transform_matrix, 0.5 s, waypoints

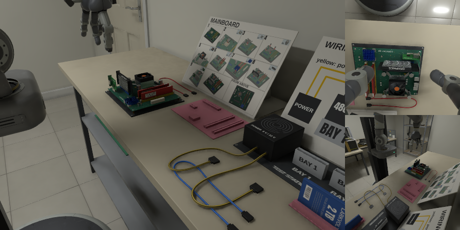R 408 183 223, 0 0 -100, -3 100 0, 89, tips 0 -57 176, 30 125 157, 0 55 178, -30 122 160. Camera 143 -760 434, 44 76 -47, 86 -51 -2
matrix: -1.000 -0.028 -0.001 0.408 -0.028 1.000 0.003 0.183 0.001 0.003 -1.000 0.223; gripper: 0.089; thumb: 0.000 -0.057 0.176; index: 0.030 0.125 0.157; middle: 0.000 0.055 0.178; ring: -0.030 0.122 0.160

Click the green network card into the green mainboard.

done
